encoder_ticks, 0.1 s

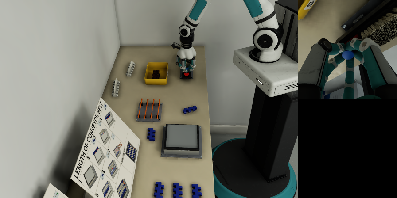R joints 47 26 127 0 27 161, 336 -301 78, 0 0 -100, -88 47 0, 19, tips 0 -17 145, 13 -11 145, 15 10 145, -4 17 145, -17 1 145. Torso joints 764. Base. Camera 942 1064 1056, -20 -75 -62, -95 31 -6
2588,2340,3494,2046,2358,3876,19,0,-17,145,13,-11,145,15,10,145,-4,17,145,-17,1,145,764,0,0,2048

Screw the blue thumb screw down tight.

2588,2338,3493,2046,2361,3876,17,0,-18,145,14,-11,145,16,10,145,-4,17,145,-17,1,145,764,0,0,2048
